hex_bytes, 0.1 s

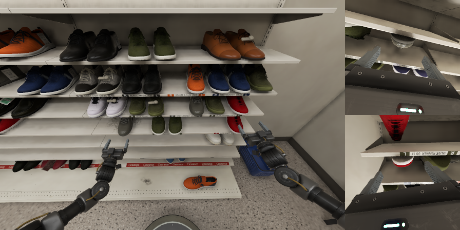R 465 508 470, -3 0 100, -98 21 -3, 110. L -359 640 451, -3 0 100, -100 -1 -3, 110. Base. Head 0 42. Camera 1374, 0 67 74, 100 0 0

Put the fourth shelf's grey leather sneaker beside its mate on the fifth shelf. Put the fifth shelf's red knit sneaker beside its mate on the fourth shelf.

7BC8037FF8037F68B3000800800800800800800000800800800800800
